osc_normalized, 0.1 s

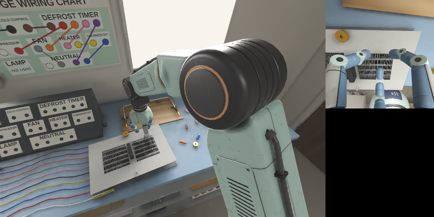R 473 144 99, 0 0 -100, -41 -91 0, 43, tips 0 -29 147, 26 15 147, -25 15 146. Base. Camera 54 185 633, 69 -22 -69, -30 -95 0

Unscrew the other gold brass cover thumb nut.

[0.047, 0.120, -0.001, 0.003, 0.001, -0.182, 0.40, 0.000, 0.000, 0.000, 0.000, 0.000, 0.000, 0.000, 0.000, 0.000, 0.000, 0.000, 0.000]
